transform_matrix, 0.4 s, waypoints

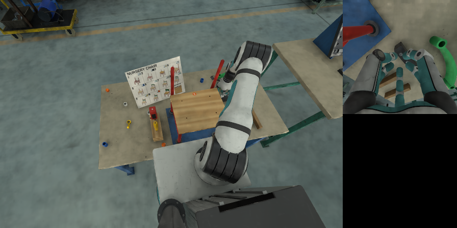R 579 -332 121, 1 2 -100, -2 -100 -2, 30, tips 0 -23 147, 23 -8 146, 13 18 146, -14 19 147, -23 -7 147. Base. Head -12 62. Camera 7 171 1033, 46 -10 -88, -21 -98 0
matrix: 1.000 -0.022 0.007 0.579 -0.022 -1.000 0.020 -0.332 0.007 -0.020 -1.000 0.121; gripper: 0.030; thumb: 0.000 -0.023 0.147; index: 0.023 -0.008 0.146; middle: 0.013 0.018 0.146; ring: -0.014 0.019 0.147; little: -0.023 -0.007 0.147
base: 0.000 0.000 0.000
head: -0.210 1.082

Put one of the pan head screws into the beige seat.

matrix: 1.000 -0.015 -0.002 0.579 -0.015 -1.000 -0.003 -0.335 -0.002 0.003 -1.000 0.116; thumb: 0.000 -0.022 0.146; index: 0.022 -0.007 0.146; middle: 0.014 0.018 0.147; ring: -0.013 0.019 0.147; little: -0.022 -0.007 0.147
head: -0.208 1.082
